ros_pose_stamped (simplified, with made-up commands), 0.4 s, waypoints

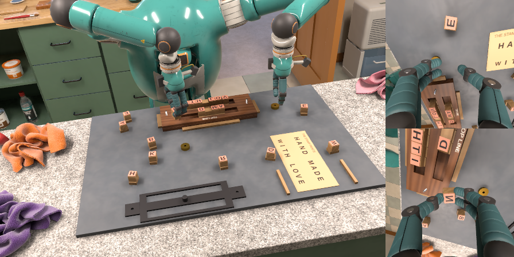R 455 -40 960, -9 -1 -100, 93 34 -9, 17, tips 0 -18 145, 12 16 147, -12 16 146. L 448 296 943, 0 0 -100, 98 -22 0, 30, tips 0 24 145, 12 -23 147, -12 -23 146. Base. Camera 1439 -65 1605, -80 6 -60, 14 99 -9
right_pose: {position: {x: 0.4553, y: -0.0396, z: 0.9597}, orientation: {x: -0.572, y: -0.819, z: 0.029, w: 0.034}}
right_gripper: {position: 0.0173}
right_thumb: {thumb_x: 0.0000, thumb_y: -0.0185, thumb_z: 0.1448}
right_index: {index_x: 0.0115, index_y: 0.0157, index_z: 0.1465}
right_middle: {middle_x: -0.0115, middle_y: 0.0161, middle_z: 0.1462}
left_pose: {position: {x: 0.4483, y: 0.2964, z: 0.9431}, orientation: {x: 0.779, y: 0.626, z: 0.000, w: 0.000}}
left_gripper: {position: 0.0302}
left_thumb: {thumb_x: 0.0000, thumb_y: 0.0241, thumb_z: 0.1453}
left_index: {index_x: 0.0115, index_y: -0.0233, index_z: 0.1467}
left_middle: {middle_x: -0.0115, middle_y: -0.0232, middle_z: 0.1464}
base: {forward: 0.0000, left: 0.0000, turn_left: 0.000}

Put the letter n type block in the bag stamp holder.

right_pose: {position: {x: 0.4142, y: 0.0129, z: 0.9424}, orientation: {x: -0.704, y: -0.708, z: 0.044, w: 0.040}}
right_gripper: {position: 0.0024}
right_thumb: {thumb_x: 0.0000, thumb_y: -0.0097, thumb_z: 0.1416}
right_index: {index_x: 0.0115, index_y: 0.0080, index_z: 0.1437}
right_middle: {middle_x: -0.0115, middle_y: 0.0100, middle_z: 0.1437}
left_pose: {position: {x: 0.4626, y: 0.3695, z: 0.9352}, orientation: {x: 0.804, y: 0.595, z: 0.001, w: 0.001}}
left_thumb: {thumb_x: 0.0000, thumb_y: 0.0242, thumb_z: 0.1452}
left_index: {index_x: 0.0115, index_y: -0.0232, index_z: 0.1466}
left_middle: {middle_x: -0.0115, middle_y: -0.0233, middle_z: 0.1464}
base: {forward: 0.0000, left: -0.0001, turn_left: 0.000}
